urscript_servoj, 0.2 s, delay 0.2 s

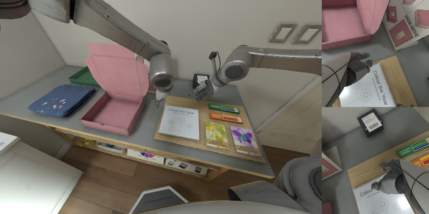R joints 77 90 -74 120 -90 57 -49, 535 -238 168, 20 76 -62, 39 -64 -65, 64, tips 21 65 130, 28 143 117, 6 148 125, -14 136 122. L joints 126 26 -112 101 -84 41 1, 535 -155 170, 22 -75 -62, -38 -65 66, 38, tips 30 -104 101, 29 -152 108, 5 -166 110, -19 -156 105. Torso joints 648. Base. Head -10 46. Camera 134 -16 528, 68 -11 -72, -17 -99 0
servoj([1.3378, 1.5654, -1.2968, 2.0976, -1.5730, 0.9892, -0.8607]) # right
rq_move(98) # right
set_thumb([0.021, 0.065, 0.130]) # right
set_index([0.028, 0.143, 0.117]) # right
set_middle([0.006, 0.148, 0.125]) # right
set_ring([-0.014, 0.136, 0.122]) # right
servoj([2.2041, 0.4544, -1.9465, 1.7568, -1.4618, 0.7185, 0.0185]) # left
rq_move(160) # left
set_thumb([0.030, -0.104, 0.101]) # left
set_index([0.029, -0.152, 0.108]) # left
set_middle([0.005, -0.166, 0.110]) # left
set_ring([-0.019, -0.156, 0.105]) # left
set_torso([0.648])
set_base([0.000, 0.000, 0.0000])
set_head([-0.1676, 0.8036])

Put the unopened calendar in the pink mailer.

rq_move(158) # right
set_thumb([0.030, 0.104, 0.101]) # right
set_index([0.028, 0.154, 0.107]) # right
set_middle([0.005, 0.166, 0.110]) # right
set_ring([-0.019, 0.156, 0.105]) # right
rq_move(165) # left
set_index([0.029, -0.151, 0.108]) # left
